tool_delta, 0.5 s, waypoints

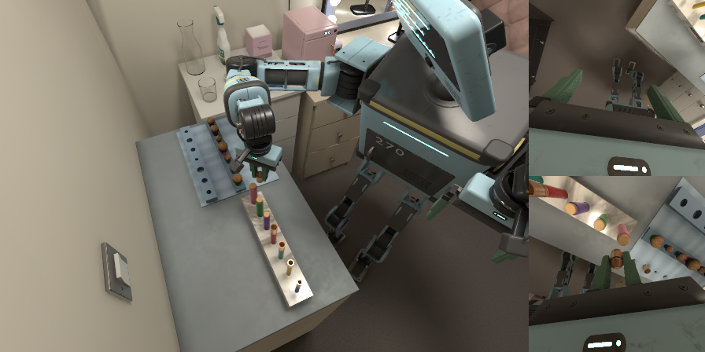R -20 641 456, 1 100 1, -91 0 41, 21. L 361 476 203, 0 100 0, -73 0 69, 110. Base. Camera 818, -1 82 58, 100 1 0

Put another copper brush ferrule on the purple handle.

R580444513500501500480 L500500500 B500500500
